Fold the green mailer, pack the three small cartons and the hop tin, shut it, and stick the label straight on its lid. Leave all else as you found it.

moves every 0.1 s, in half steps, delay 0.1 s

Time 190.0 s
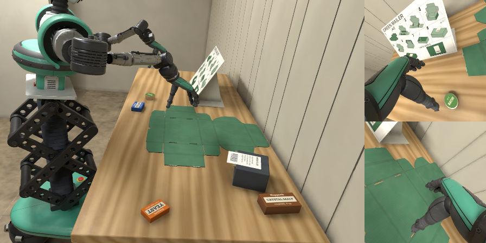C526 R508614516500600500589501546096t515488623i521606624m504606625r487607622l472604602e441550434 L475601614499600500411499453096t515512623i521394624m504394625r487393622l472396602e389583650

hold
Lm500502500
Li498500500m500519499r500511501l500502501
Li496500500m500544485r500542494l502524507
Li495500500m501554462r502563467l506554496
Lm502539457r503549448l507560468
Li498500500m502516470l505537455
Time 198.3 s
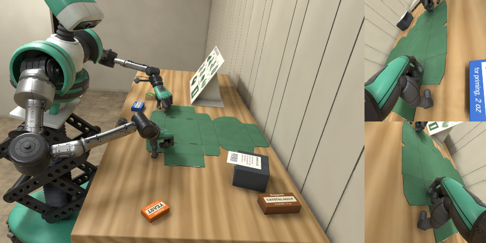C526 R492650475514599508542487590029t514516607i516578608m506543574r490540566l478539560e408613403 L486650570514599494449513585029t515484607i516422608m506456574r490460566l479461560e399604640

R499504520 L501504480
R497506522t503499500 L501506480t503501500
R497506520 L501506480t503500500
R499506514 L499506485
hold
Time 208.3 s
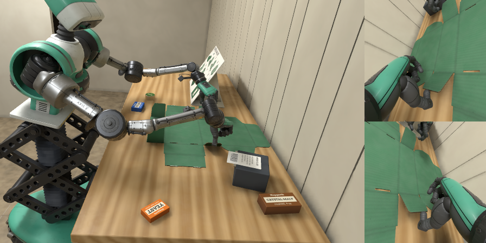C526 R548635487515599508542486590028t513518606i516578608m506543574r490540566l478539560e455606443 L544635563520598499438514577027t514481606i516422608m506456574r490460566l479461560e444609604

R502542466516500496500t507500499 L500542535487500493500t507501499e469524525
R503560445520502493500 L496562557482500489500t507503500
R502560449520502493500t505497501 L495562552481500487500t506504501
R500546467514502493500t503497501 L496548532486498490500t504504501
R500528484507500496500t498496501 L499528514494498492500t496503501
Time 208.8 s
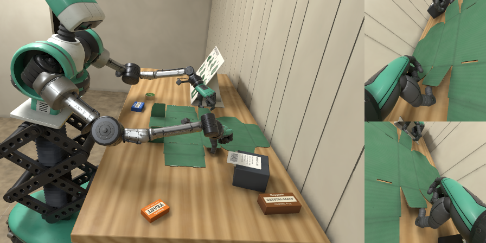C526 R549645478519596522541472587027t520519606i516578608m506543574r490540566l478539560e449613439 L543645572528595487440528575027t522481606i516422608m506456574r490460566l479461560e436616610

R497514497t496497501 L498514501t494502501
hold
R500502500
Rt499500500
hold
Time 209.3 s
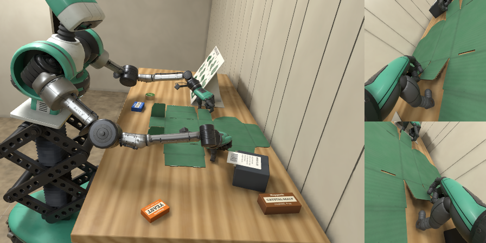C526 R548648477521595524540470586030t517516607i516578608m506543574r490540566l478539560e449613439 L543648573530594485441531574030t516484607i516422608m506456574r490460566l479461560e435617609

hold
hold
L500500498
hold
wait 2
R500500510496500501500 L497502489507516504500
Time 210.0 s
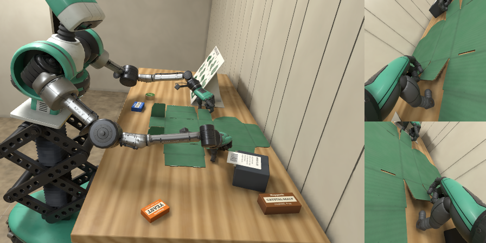C526 R549648477521595524540470586030t516516607i516578608m506543574r490540566l478539560e449613439 L544648573530594485441531574030t516484607i516422608m506456574r490460566l479461560e435617609

R499502520491500504500 L495504478515530508500
R500504525486500507500 L495502472518536511500
R501504523486500507500 L494504474518538511500
R501502523486502507500 L494504474518538509500
R499502522486500507500 L494504476520534509500
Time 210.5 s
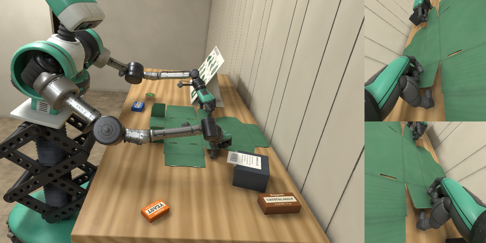C526 R548649483515598513542482589030t516516607i516578608m506543574r490540566l478539560e452611442 L542649567519598492466514593030t516484607i516422608m506456574r490460566l479461560e445609602

R498492516488498499500 L496506483528522511500
R497480512492494492500 L500508494534508511500
R495464519495494488500 L498506500525500506500
R494454532497494489500 Li500500501
R495458546495492488500
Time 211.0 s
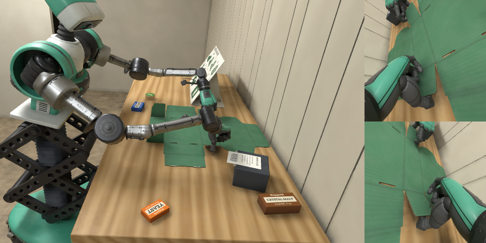C526 R548643487520598507538486591030t516516607i516578608m506543574r490540566l478539560e452610442 L541649565513599510474494596030t516484607i516422606m506456574r490460566l479461560e451603596

R496466557495494486500 L499512504501500502500i500500502
R499478564499510487500
R503490565502530490500
R505508561506542493500 Li500500503
R506526557510546492500
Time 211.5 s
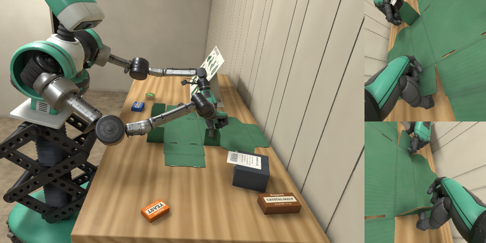C526 R548637503531595501550483585031t515515607i516578608m506544574r490540566l478539560e451614446 L541649565512599509475494597030t516484607i516422606m506456574r490460566l479461560e451602596

R507548547510542494500 Lt500500499
R508556535505536495500e484530523 L500510502500496500500i500500503
R505538520503522497500 L503500503485478494500
R500516506 L510486502470460488500
L508468494474466487500
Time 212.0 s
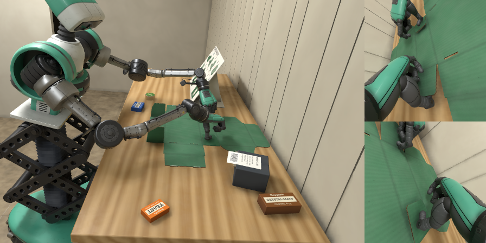C526 R549646511534594498569477569030t515516607i516578608m506543574r490540566l478539560e448621450 L542648564515599501461505592030t516484607i516422609m506456574r490460566l479461560e447607600

L503456478487482486500i500500499
R500504498 L501456461497496487500i500500498
Rt502500500 L500462451503502486500t500501500
L502472441503494486500i500500499
L507484438500480490500e500506492
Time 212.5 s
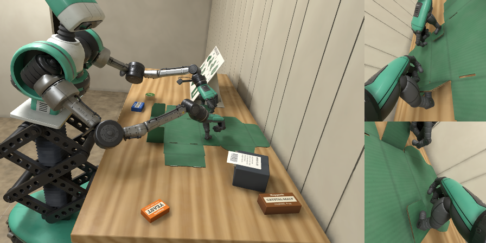C526 R549646511534594498569477569030t515516607i516578608m506543574r490540566l478539560e447621450 L543638556526596498456514589030t516484607i516422608m506456574r490460566l479461560e445610602

L511502439496466491500
L512516441494458492500
L510536451492454492500
L509548463494456492500t500499500
L506542477497472495500
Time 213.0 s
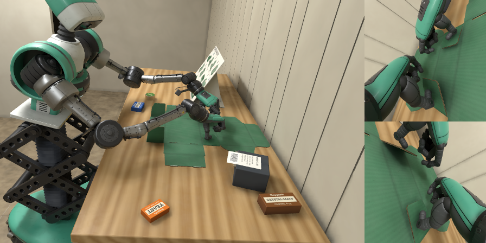C526 R549646511534594498569477569029t516517607i516578608m506543574r490540566l478539560e447620450 L546642541533594505430521568030t516484607i516422607m506456574r490460566l479461560e443615598

Rt502499500 L503528488
L501516496500498500500t501500500
hold
hold
R500498500 L500498500
R498464500498492501500 L498462500500508500500
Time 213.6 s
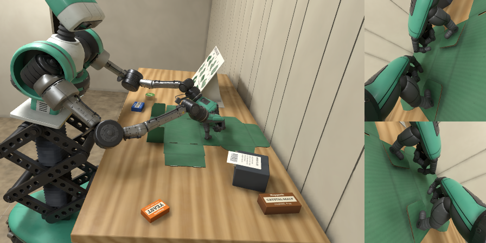C526 R549646511534594497569477569029t516516607i516578608m506543574r490540566l478539560e447620450 L547647539533594507425522562029t515483607i516422607m506456574r490460566l479461560e442618594

R498422500498484501500 L498422501502516500500
R497402497498482501500 L496402501502518500500
R494412499500484502500t499500500 L494412499501516502500
R498448500 L496446499500510502500
R500482500
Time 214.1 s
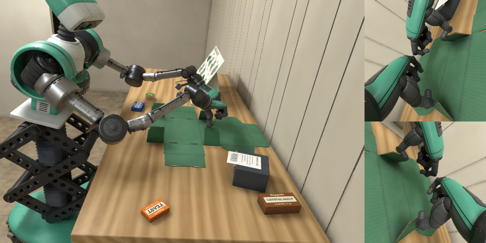C526 R549627511533594500560478577030t517516607i516578608m506543574r490540566l478539560e453613449 L546627539533594503433521571030t516484607i516422607m506456574r490460566l479461560e447610596

Rt499500500
hold
L500498500
hold
hold
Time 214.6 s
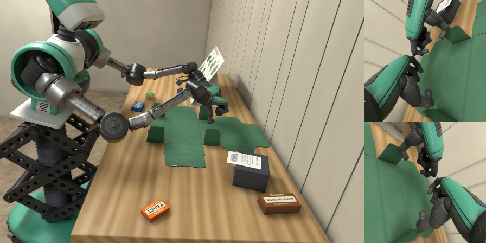C526 R549627511533594501560479577030t516516607i516578608m506543574r490540566l478539560e453612449 L546627539533594503433521571030t516484607i516422607m506456574r490460566l479461560e447610596

R499500498
hold
hold
hold
R467496475496486501500 L464496522503512503500
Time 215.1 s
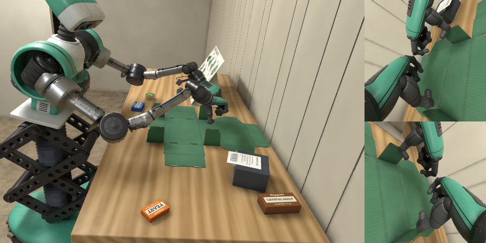C526 R549627511533594501560479577030t516516607i516578608m506543574r490540566l478539560e453613449 L546627539533594503433521571030t516484607i516422607m506456574r490460566l479461560e447610596

R432494450493474502500 L427494544505524503500
R416492438493470504500 L410492554507530504500
R418492439494470507500 L410492556507530506500
R431500429496472509500 L424500566504526509500
R445508421499476512500 L438508575499524514500
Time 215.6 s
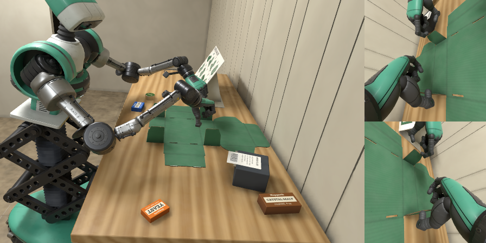C526 R530625495529596503540485591030t516516607i516578608m506543574r490540566l478539560e443616431 L526626552530595500451515586030t516484607i516422607m506456574r490460566l479461560e435613614

R460516410502480515500 L452516585496520517500
R470520404504482517500 L460520593494518517500
R476522399505484520500 L466522597494516517500
R479524402506486518500 L468526597494514517500
R487542410503490511500 L478542589495510513500
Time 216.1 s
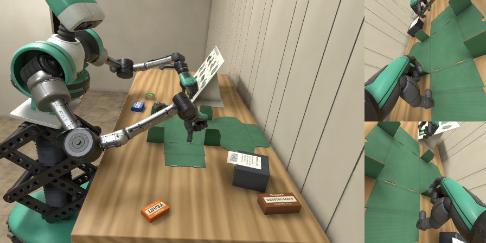C526 R522630473516598510528486595030t516516607i516578608m506543574r490540566l478539560e437615421 L515630573518598493463514592030t516484607i516422607m506456574r490460566l479461560e427611623

R497560421 L489560578
R502564435 L494564565
R502558451 L498558551
R500544473 L499544529
R500532494 L499532506
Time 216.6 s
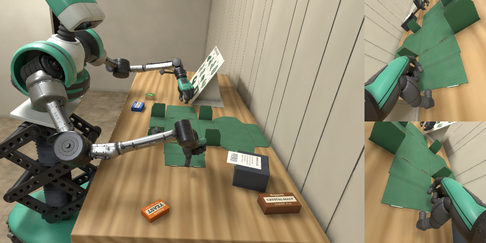C526 R521646456512599512526485596030t516516607i516578608m506543574r490540566l478539560e431616417 L513646591513599490465514593030t516484607i516422607m506456574r490460566l479461560e420613627

R500526502 L499526496
R499524504 L499526496
R499516512 L500516490
R500506518 L500506482
R500506525 L502506476
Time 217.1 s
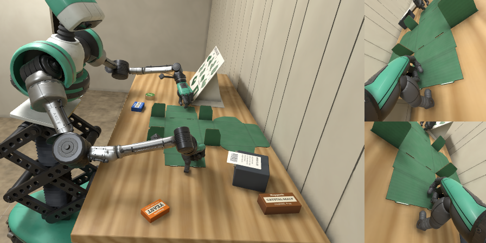C526 R520650458513599511526486596030t515516607i516578608m506543574r490540566l478539560e431618418 L512650589513599491465514593029t516484607i516422607m506456574r490460566l479461560e420615625

R500506525t501500500 L503506478
R500506516 L502504484
R499504512t502501500 L501502488
R500500510 L502498490
R500490510t503503499 L502490490
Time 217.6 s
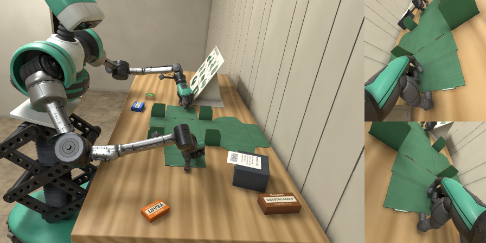C526 R520649460513599510526487596032t514514608i516578608m506543574r490540566l478539560e431618419 L513650587513599491465513593032t515486608i516422607m506456574r490460566l479461560e420615625

R499474514 L501472486t502497499
R498456518502500500500t503504498 L500454482t502496498
R497448528t503505497 L498448473t502494497e509484504
R497452536t503506497 L498452465
R495466536t503507497 L500466465t503493496
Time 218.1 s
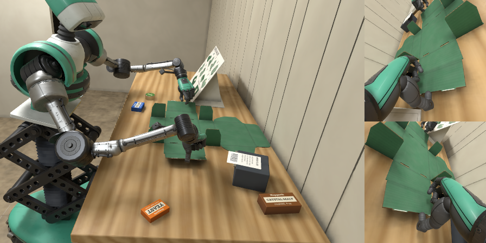C526 R520639463513599510526487596032t515514608i516578608m506543574r490540566l478539560e433615419 L513639584513599491465513593032t514486608i516422607m506456574r490460566l479461560e422612626

R497484530t504506497 L501482469
R499500520 L501498480t504495497
R501510511 L500510490
R500528490 L499528512t504499499
R501544469504500501500t503499500 L498544533496500501500t503502500
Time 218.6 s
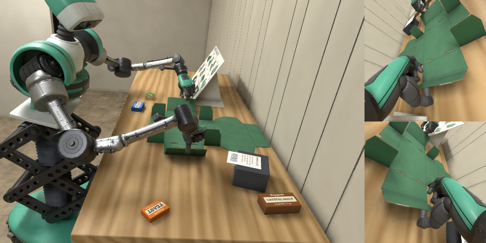C526 R520636465513599511525486596026t516520605i516578608m506543574r490540566l478539560e434615419 L513636581513599491465513593025t515479605i516422607m506456574r490460566l479461560e423611626

R501554461515500498500 L498554541486500497500
R501552463524500494500t503498500 L497552538477500492500t503503500
R500538475518502494500t502498500 L498538524482498491500t502503500
R499524489t498497501 L498524510t499503501
L500512502t498502501
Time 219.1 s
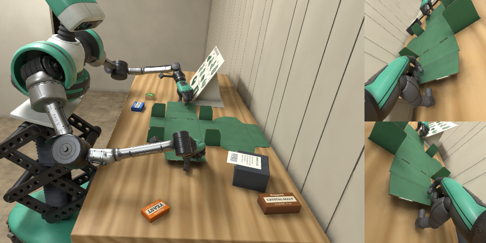C526 R521648457515596523525474593028t519517606i516578608m506543574r490540566l478539560e429619418 L513648590518596479466526590028t519483606i516422607m506456574r490460566l479461560e417616626

R500504500
Rt499500500 Lt498501500
Rt499500500
R500500502 L499500498
R497500512 L499500487
R497500522 L498500477
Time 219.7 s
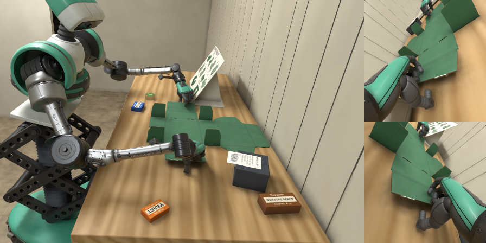C526 R521648457515596522525474593030t516516607i516578608m506543574r490540566l478539560e429620418 L513648589518596479465526590030t516484607i516422607m506456574r490460566l479461560e417616626

R496500526 L497498470
R494498525 L497498470
R495490528 L499490471
R498482526 L500482473
R499468522502500500500 L501468478
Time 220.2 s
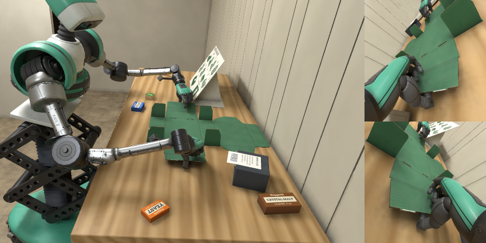C526 R520647464515596522525474593030t516516607i516578608m506543574r490540566l478539560e429621419 L512647582517596479465526590030t516484607i516422607m506456574r490460566l479461560e418617625

R498458518 L500460482498500500500
R497450520504500499500 L499452481496502499500
R497448522504500499500 L499448477496502499500
R497446528506500500500 L501444471494500499500
R498446534507500498500 L500446465492500498500t501499500
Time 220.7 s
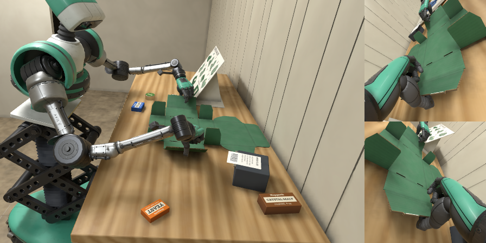C526 R519635470516596525525472593030t516516607i516578608m506543574r490540566l478539560e431619420 L513635576518596477466528590030t516484607i516422607m506456574r490460566l479461560e420615625

R498448543507500498500 L500448457493500496500
R496452549507500498500 L502452451495500497500
R498460551507500498500t501501500 L502460449494500499500e518494492
R498468551506500500500e514496510 L502468449494500499500
R496474550504500499500 L502472451t500499499
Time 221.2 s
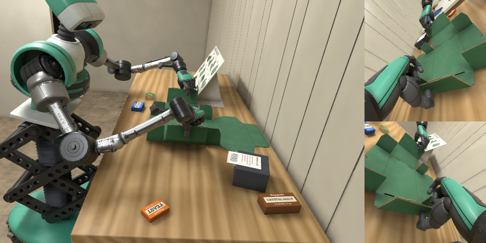C526 R519623482518594531525466591030t516515607i516578608m506543574r490540566l478539560e435618423 L513623564520594472467534588030t516484607i516422607m506456574r490460566l479461560e425614623

R497478547 L501478453496500499500
R499490531 L501488469
R500496506t501502499 L500496494r499500499
R502498467498500501500 L498496533504498501500
R503490439493500502500r500499499 L497488561508498502500r500501499
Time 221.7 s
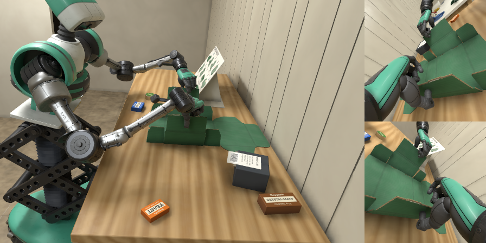C526 R518619489518593531524465590030t515515608i516578608m506543574r490541566l478539560e437618424 L514619556520593470467535588030t515484607i516422607m506456574r490459567l479461560e427614620

R501466453489500503500t501501499 L499466547511500505500t501499499
R500450482486500505500 L500452518513500505500
R500464498489500503500 L500464502509500504500
R500486500r500500501 L500486500
Rt499499500 Lt500501500
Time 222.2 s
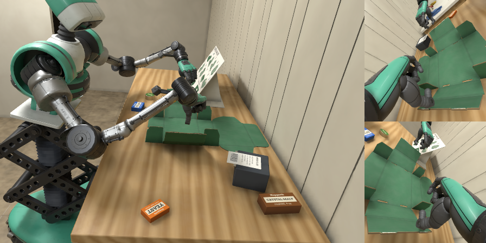C526 R519612480515596522525474593029t517517606i516578608m506543574r490540566l478539560e440611422 L513612565517596479466526590028t517483606i516422607m506456574r490460566l479461560e430608623

R500498500 Lt499501500
R499502506500502500500 L502500499502500500500t500497500i500503500
R488514540496510501500t500499500 L525508490504504499500t501491500i501508500
R477530575489516503500 L550518481508510500500t501490500i501509500
R475538593484520504500 L563522479511512499500t500497499i500503499m500500499r500499500l500500499
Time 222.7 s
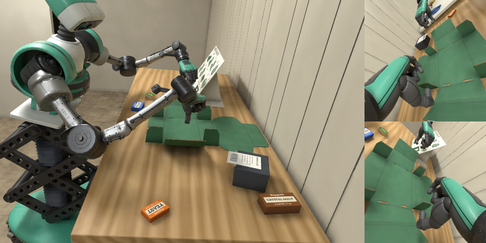C526 R518613484515597521528476593029t516517607i516578608m506543574r490540566l478539560e440612422 L515612565517596480467525591024t517480607i516426608m506456574r490460566l479461560e432607621

R474538597484522504500 L565522479511512499500t499504500i500501500m500501500
R472536596485522502500 L563522479511512499500t500502500i501504500
R472536596485522502500 L561520478511510499500t500499500m500500501
R473536594485520502500 L563520479511510497500t501496500l500500501
R474538590485520502500 L563522480509512496500t501496500i500501500
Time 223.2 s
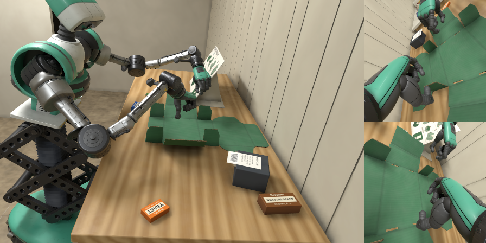C526 R511623508514599503546491588030t516516607i516578608m506543574r490540566l478539560e443616431 L532619559515598487477516596016t517476606i518433607m506457574r490459566l478461559e446601607

R478546573489516501500 L549526483509510498500t500496499i500504499m500500499l501500500
R485558552491512502500 L534528488t500491497i501510496m500500497r500500497l501500497
R492570525 L516532494504502499500t500499500i500500501m500499500r500501500l501500500
R496576507 L504536499m500500501l500500501
R500572500 L500542500500500498500r500500502
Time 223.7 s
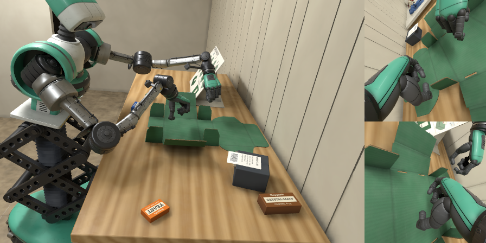C526 R506637524511599492557501582030t516516607i516578608m506543574r490540566l478539560e446620442 L543626555514599492485510598005t517468605i518440606m506456573r490460564l479461558e455593594

R500562500 L500542500
R500546500 L502534500
R498530500 L500526500
R499522498 L500512500
hold
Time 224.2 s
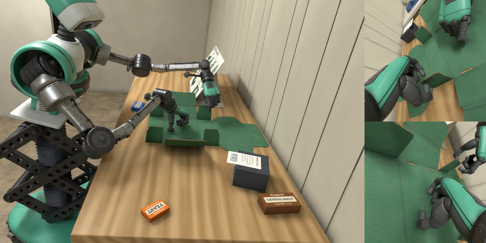C526 R506650524512599492557499582029t515517606i516578607m506543574r490540566l478539560e441624441 L543636555515598492485510598011t517472606i518435608m506457574r490460566l479461560e454597593

hold
Ri500500501
hold
Rt501498501 L504502501
Ri500500502 L506502501
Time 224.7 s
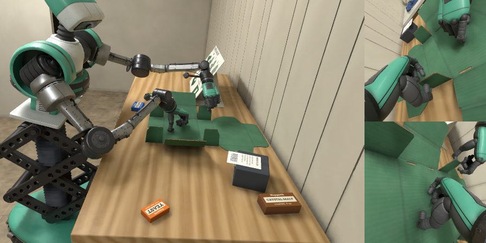C526 R506650524512599492557499582029t515517607i516578607m506543574r490540566l478539560e441624441 L543636555515598492485510598011t517472606i518435608m506457574r490460566l479461560e454597593

hold
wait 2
Lt500495500i500505500
hold
Li500506499
Lt500498500i501506499
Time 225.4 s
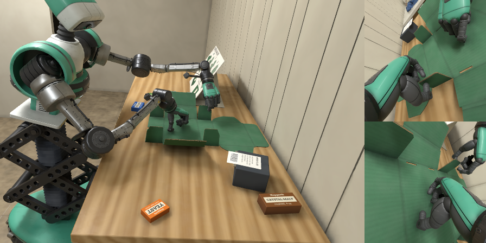C526 R506650525512599492557499582029t516516607i516577607m506543574r490540566l478539560e441624441 L543636555515598492485510598006t517468606i518438608m506457574r490460566l479461560e454597592

Ri500501502 Li501505500
Lt500498500i500505500
Rt502498501 Lt500503500i500505500
Ri500502502 Lt500501500i500501500
Lt501495498i501504498m500500499r500500499l500500499
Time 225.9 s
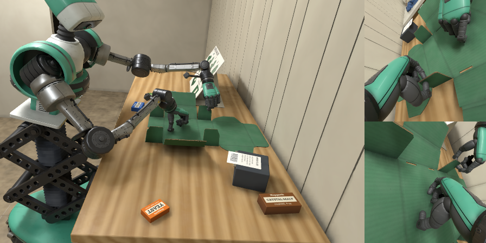C526 R506650525512599492557499582029t516516607i516577607m506543574r490540566l478539560e441624441 L543636556515598492485510598000t517466606i519446608m506457574r490460566l479461560e454597592

Lt502488495i502508494m500500497r500500497l500500497
Lt502483491i503513490m500500497l501500497
Li502512492m500500497r500500497
Lt501489494i501510494m500500497r500500497l501499497
Ri499503501 Lt501493497i501506497m500500497r500500497
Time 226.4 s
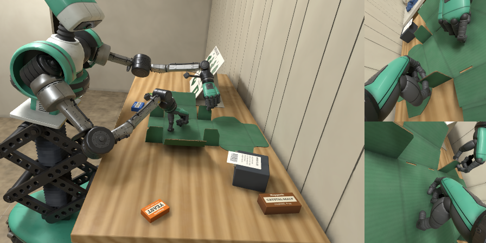C526 R506650525512599493557499582029t516516607i516577607m506543574r490540566l478539560e441624441 L543636555515598492485510598000t518463605i520449606m506457571r490460563l479461557e454597592

Lt501494497m500500497r500500497l500500498
Lm500500497r500500497l500500498
Lm500500497l500500498
Lt501493497i500507497m500500497r500499498l500499498
Rt502498500i499503502
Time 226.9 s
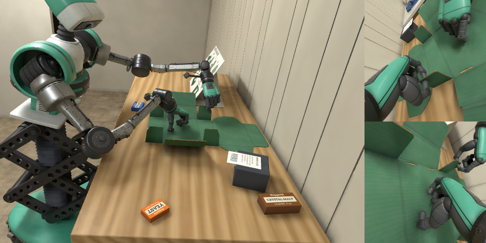C526 R506650525512599492557500582029t516516607i516577607m506543574r490540566l478539560e441624441 L543636556516598492485510598000t518463606i521449607m506456566r490460558l479460553e454597592

L502504500m500499498r500499499l500499499
Rt502497500
Lt501491495i501507495m500499499r499499499l500499499
Lt501490494i501509494
Lt502488493i502510493r499499499
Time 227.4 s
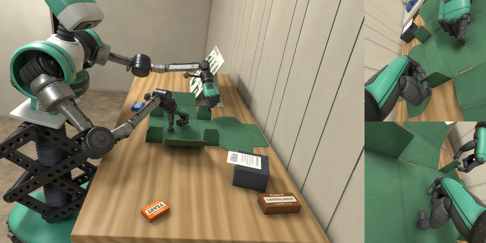C526 R506650525512599493557499582029t516516607i516577607m506543574r490540566l478539560e441624441 L543636555515598492485510598000t517463606i519449607m506455563r490458557l478458551e454597592

L502504500500500498500t503486492i503512492r500498499
Ri499504502 L494496500503498486500t503484490i503514490
L484490498505496472500t503483490
Rt502497501 L474486498505496462500e442556576
L468486496506496460500i503515489
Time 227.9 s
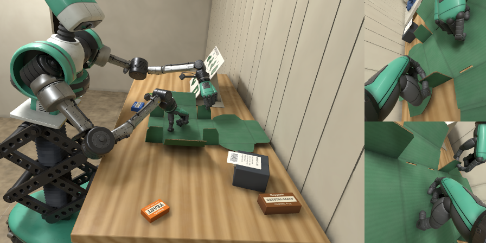C526 R506650525512599492557499582029t516516607i516577607m506543574r490540566l478539560e441624441 L541634555533594496484510598000t517463606i519449608m506455563r490457556l478458551e446606603

R499522498 L466488496504496468500
L466492496500498482500
L466496496500500492500
L466502496
L466508496
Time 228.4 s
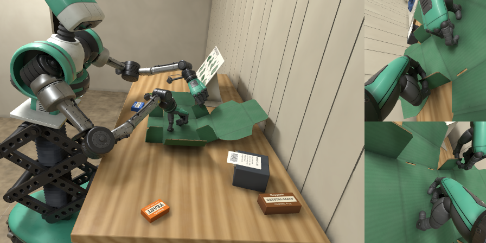C526 R506650525512599492557499582030t516516607i516578607m506543574r490540566l478539560e441624441 L532631554549587498485510598000t516462606i519449608m506455563r490457556l478458551e436612613

L468514496
L468518496
L468522496
Ri499504502 L472526497
L474530498
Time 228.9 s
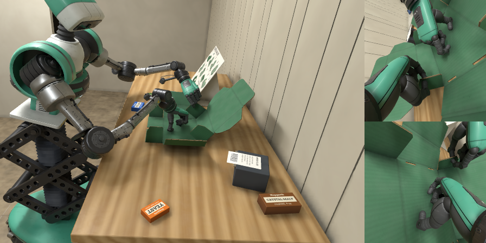C526 R506650525512599492557499582030t516516607i516578607m506543574r490540566l478539560e441624442 L525633554549587498485511598000t516462606i519448608m506455563r490457556l478458551e431614617

L474534498
L475536500t505485491i504516487
L482538500
L487536501
L493532502
